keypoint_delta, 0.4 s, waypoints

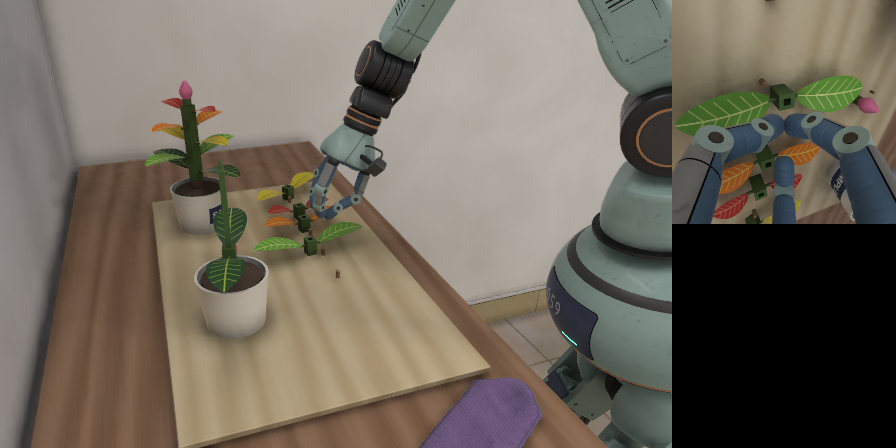R -19 407 856, -38 91 -15, -92 -37 9, 20, tips 0 -8 147, 8 4 147, -32 19 147. Base. Camera 499, 0 45 89, 100 0 0

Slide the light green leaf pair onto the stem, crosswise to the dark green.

R483552477496499501504502500t500501500i499499500m500501500
